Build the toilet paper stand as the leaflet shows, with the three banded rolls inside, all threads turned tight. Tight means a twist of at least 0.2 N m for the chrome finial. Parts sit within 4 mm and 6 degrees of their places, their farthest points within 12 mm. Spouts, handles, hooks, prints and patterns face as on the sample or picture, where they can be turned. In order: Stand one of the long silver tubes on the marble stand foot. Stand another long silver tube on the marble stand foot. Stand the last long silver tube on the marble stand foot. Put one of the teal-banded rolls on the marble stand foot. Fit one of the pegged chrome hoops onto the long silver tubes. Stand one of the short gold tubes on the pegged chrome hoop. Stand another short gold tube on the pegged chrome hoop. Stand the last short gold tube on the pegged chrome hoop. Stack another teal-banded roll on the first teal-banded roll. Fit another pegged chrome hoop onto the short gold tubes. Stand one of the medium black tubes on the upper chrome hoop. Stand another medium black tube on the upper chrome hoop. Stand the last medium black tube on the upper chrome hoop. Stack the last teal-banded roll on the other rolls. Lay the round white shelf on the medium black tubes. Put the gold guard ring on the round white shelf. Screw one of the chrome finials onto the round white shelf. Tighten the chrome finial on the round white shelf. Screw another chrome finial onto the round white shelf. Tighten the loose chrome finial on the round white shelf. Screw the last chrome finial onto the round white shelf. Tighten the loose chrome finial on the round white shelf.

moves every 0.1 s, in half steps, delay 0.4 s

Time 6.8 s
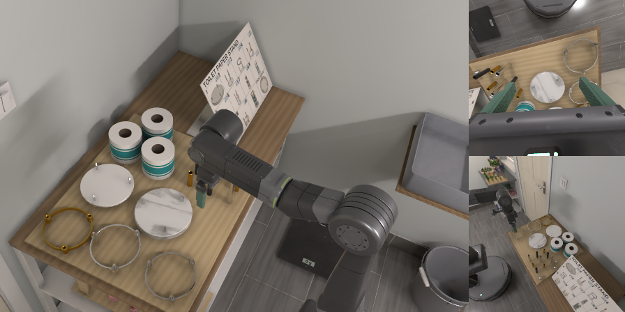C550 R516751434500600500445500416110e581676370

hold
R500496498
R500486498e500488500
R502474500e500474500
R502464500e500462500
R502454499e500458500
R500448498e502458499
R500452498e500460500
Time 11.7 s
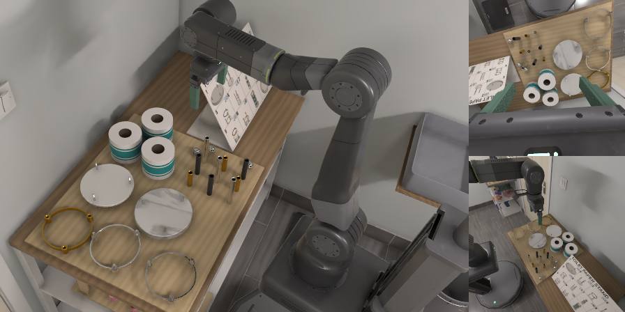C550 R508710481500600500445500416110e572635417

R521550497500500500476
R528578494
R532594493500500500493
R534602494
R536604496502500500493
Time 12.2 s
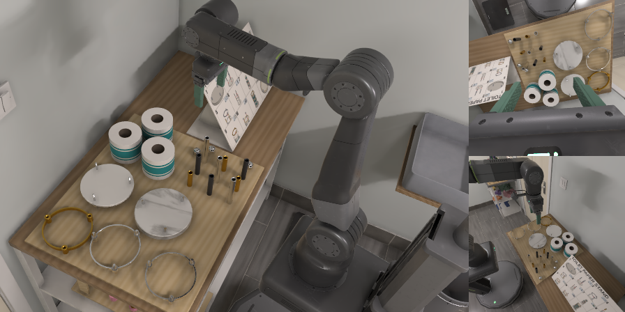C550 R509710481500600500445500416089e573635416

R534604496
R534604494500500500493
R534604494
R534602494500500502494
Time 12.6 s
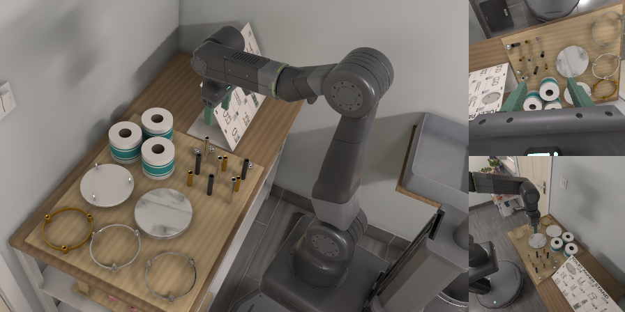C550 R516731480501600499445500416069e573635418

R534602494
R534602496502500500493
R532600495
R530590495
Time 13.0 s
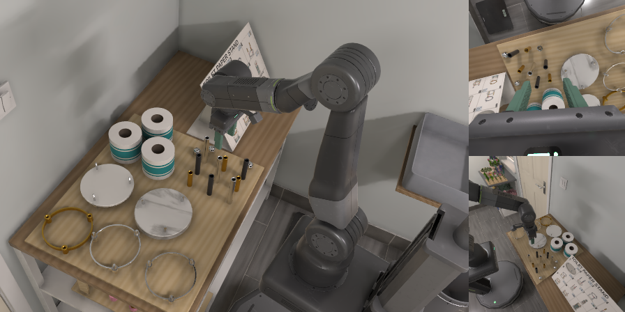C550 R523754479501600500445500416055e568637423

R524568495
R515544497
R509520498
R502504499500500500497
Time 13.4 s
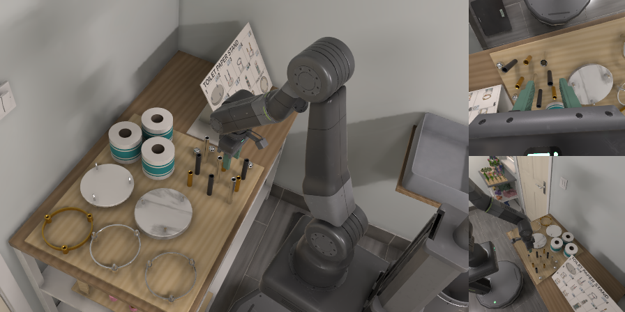C550 R530774478500600500445500416042e558642433

hold
R500498498
hold
hold
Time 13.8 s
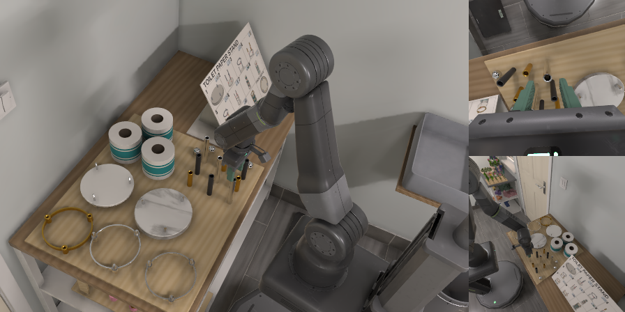C550 R534788478500600500445500416042e552647440

hold
hold
R500498498
R501498496
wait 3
R502516499
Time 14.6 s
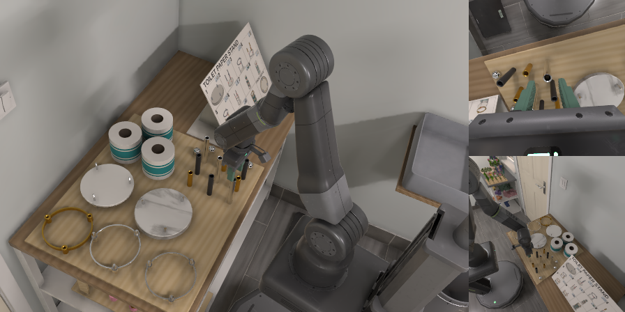C550 R534788477500600500445500416039e552647440

R500534498
R500552500
R500558498
R500550498
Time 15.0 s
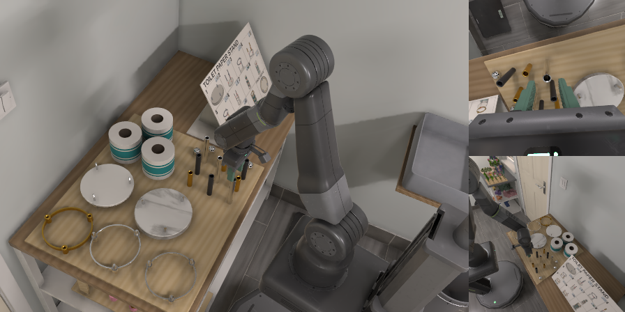C550 R534788477500600500445500416039e552646440

R500534498
R502516499
hold
hold
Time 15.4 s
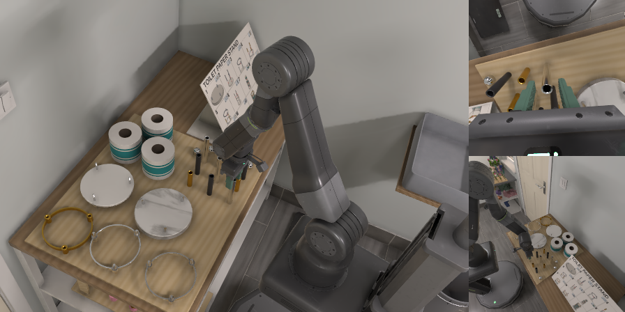C550 R534800477500600500445500416039e544653446

R500498498500500500461
hold
hold
hold
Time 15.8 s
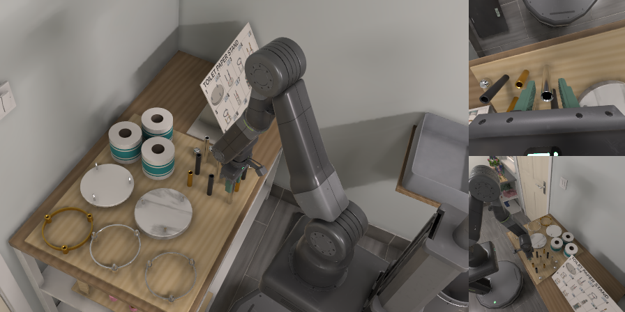C550 R534803477500600500445500416039e541656449

hold
hold
hold
hold
R502484499
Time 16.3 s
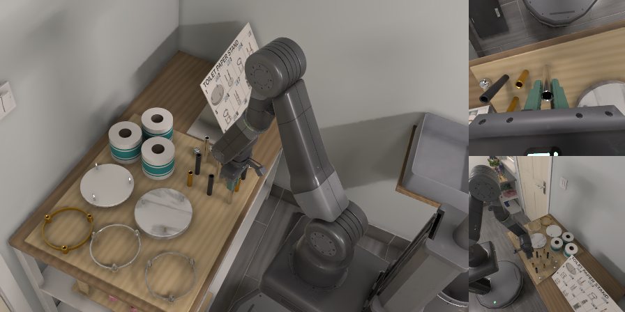C550 R534803477500600500445500416017e541656449

R500466498
R494452492
R481448485
R454454468
R432466451
R419476443
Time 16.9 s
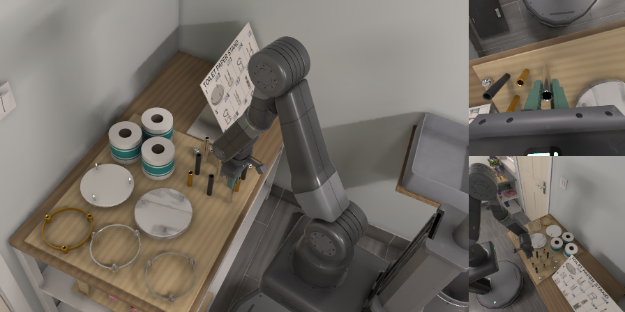C550 R534800477500600500445500416017e543654447

R415480443
R416482441
R416482441
R416480441
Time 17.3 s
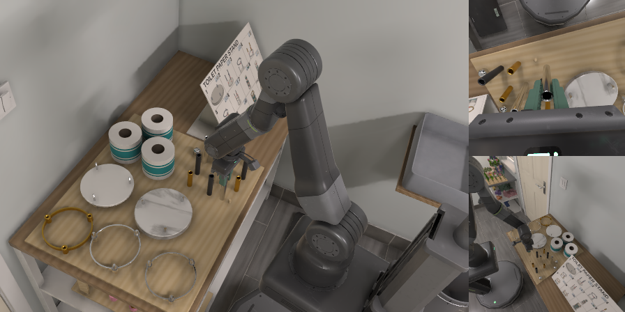C550 R525790471500600500445500416017e545648436

R417480443
R422482446
R430484450
R447488463
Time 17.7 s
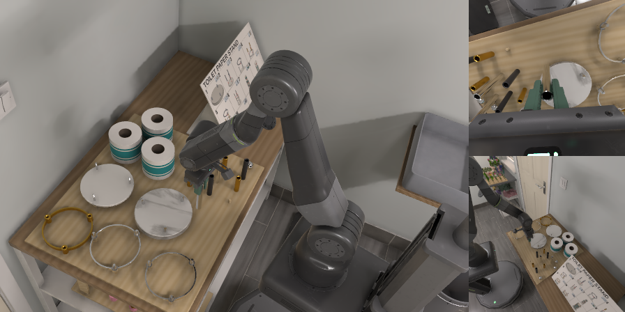C550 R506786458501600500445501416017e540648425

R467492476
R484494488
hold
hold
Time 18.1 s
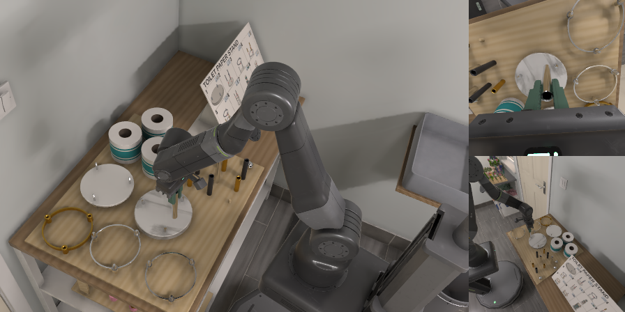C550 R488782446501600500445500416017e535649418

hold
hold
hold
R504498501
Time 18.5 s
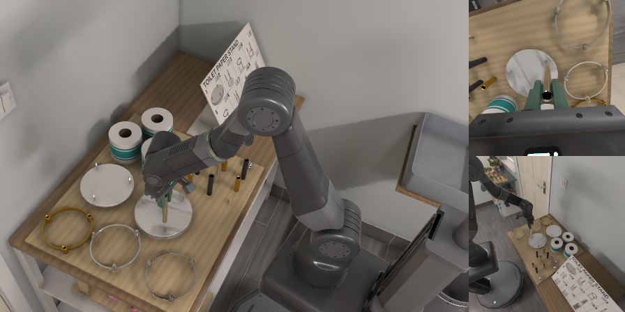C550 R483781443500600500445500416017e534650416

hold
R504498501
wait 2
R502514500
R501532502
R501544502
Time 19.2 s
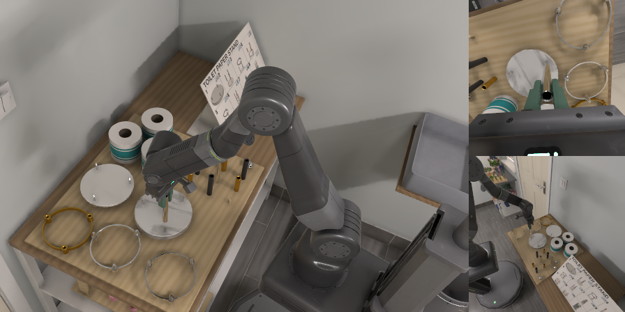C550 R484781443500600500445500416017e534650416

R503548503
R503540503
R502530500
R502524499
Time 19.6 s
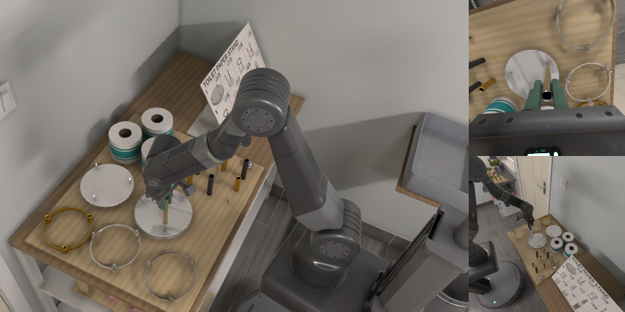C550 R484786443500600500445500416017e531651417

R502526500
R502530500
R502530500
R502520500
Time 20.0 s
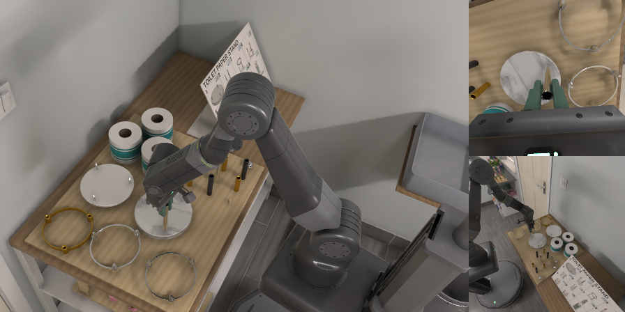C550 R484794444500600500445500416017e525656418

hold
R502504500
R502498500
hold
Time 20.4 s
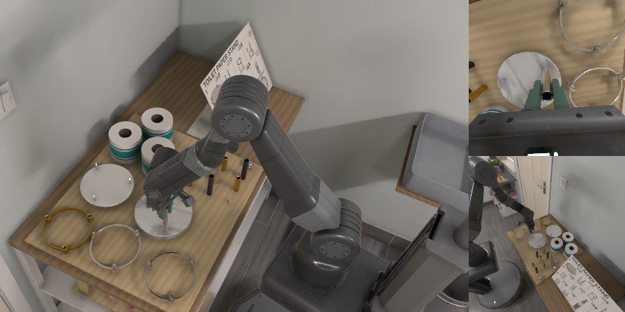C550 R484798444500600500445500416018e522659419

hold
R504498501500500500513
hold
hold
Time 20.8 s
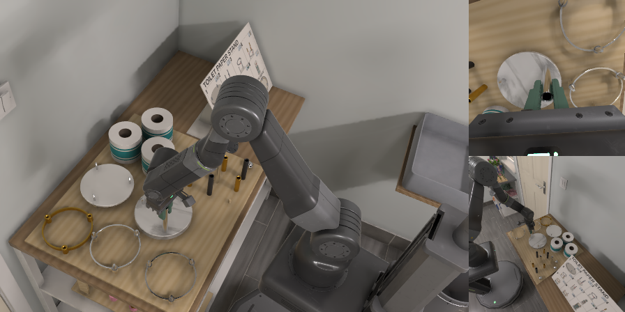C550 R483798444500600500445500416017e522659419

R502498499
R502492499
R502482500
R502468500
R500456500
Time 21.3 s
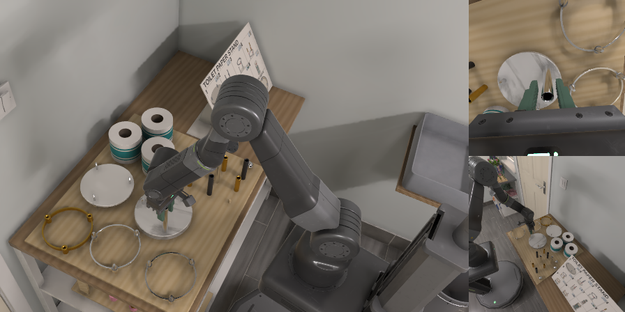C550 R484798444500600500445500416030e522659419

R502456499
R502464499
R502478500
R502490500
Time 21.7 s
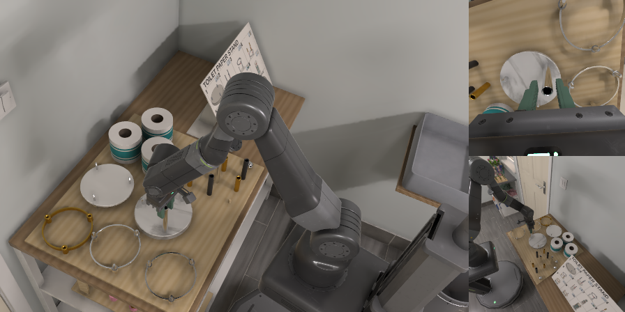C550 R484793444500600500445500416030e525656418

hold
hold
R502498499500500500470
hold
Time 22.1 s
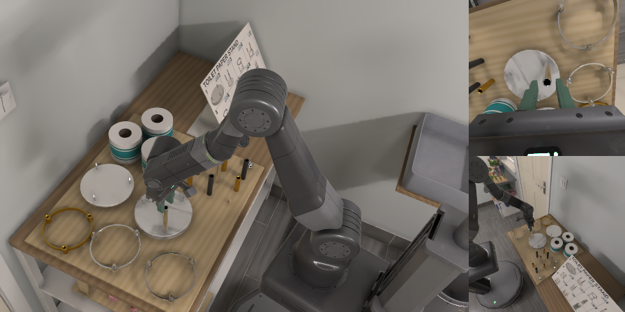C550 R484787444500600500445500416030e530652417

hold
R502500500
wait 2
R502502500
R502510499
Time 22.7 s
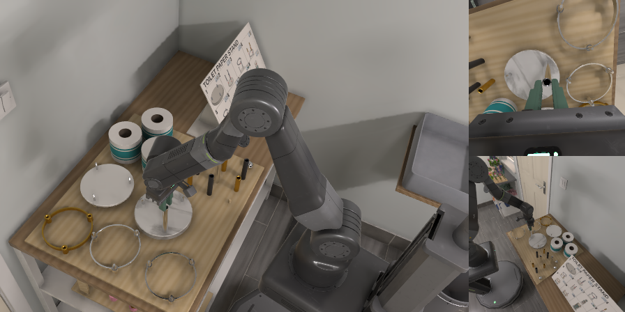C550 R484787443500600500445500416005e530652417

R502516499
R504516499
R504518499
R502524500
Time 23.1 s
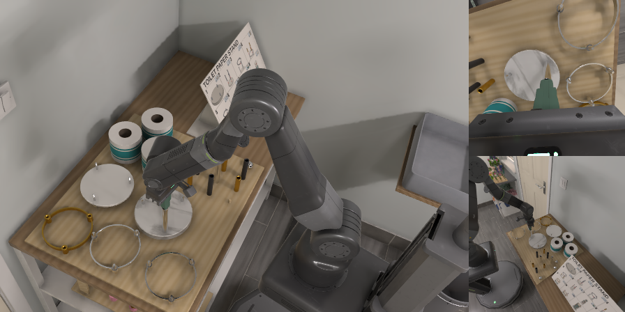C550 R484787444500600500445500416000e530653417

R502528500500500500500
hold
hold
hold
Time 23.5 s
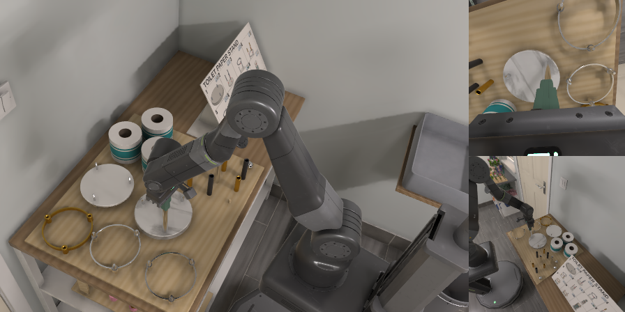C550 R484789443500600500445500416000e529653417

R504514501
R504498501
R507468506
R513442515500500500510
R528450536500500500508
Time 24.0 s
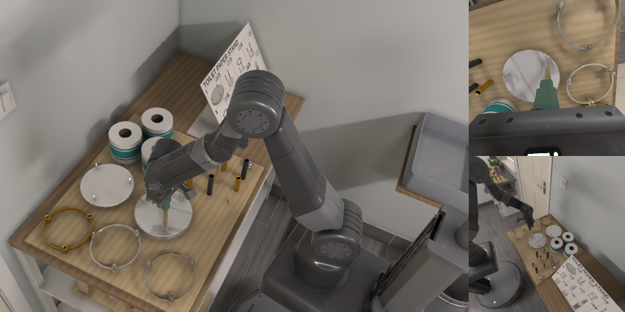C550 R484789443499600500445500416000e529654417

R544474558500500500513
R554496573
R557508578502500500512
R559514578
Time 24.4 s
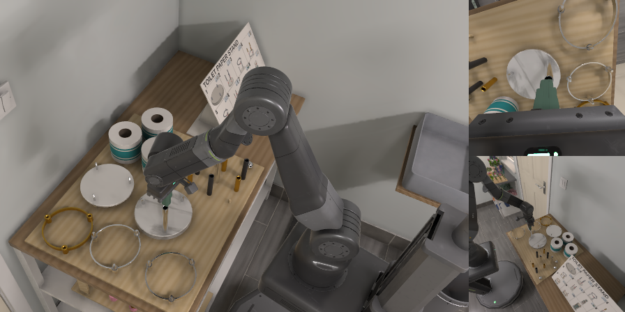C550 R485783445500600500445500416000e534650417

R559514580500500500506
R561514580
R561516580502500500507
R559516578
